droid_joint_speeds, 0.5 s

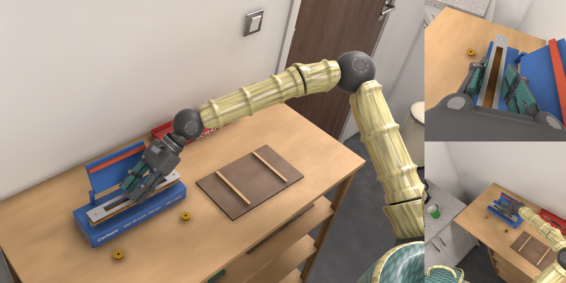R joints 129 30 55 100 -29 -29 141, 794 71 115, 22 72 -65, 96 -30 0, 37. Torso joints 462. Base. Camera 249 663 1054, 35 -64 -68, -83 -55 9

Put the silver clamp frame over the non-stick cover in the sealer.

[-0.02, 0.00, -0.02, 0.01, 0.00, 0.04, -0.02, 0.77, 0.000, 0.000, 0.000, 0.000]
